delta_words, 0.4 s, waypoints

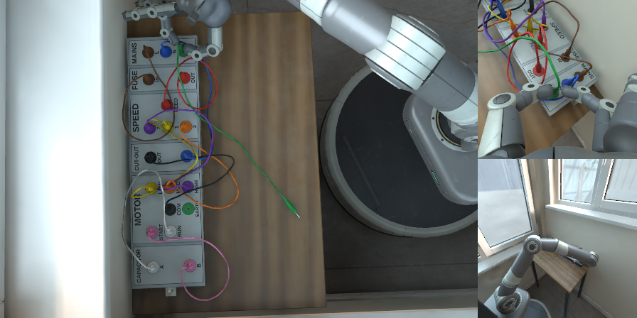R -146 1297 399, -48 71 -51, -82 -16 55, 13, tips 0 -19 158, 30 125 157, 0 17 160, -30 125 157. Base. Camera 1373, -1 99 12, 100 1 0

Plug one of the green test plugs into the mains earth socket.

R left 1 down 2 near 1 tipaway 0 close 8t500500500i500499500m500493500r500500500 B500500500
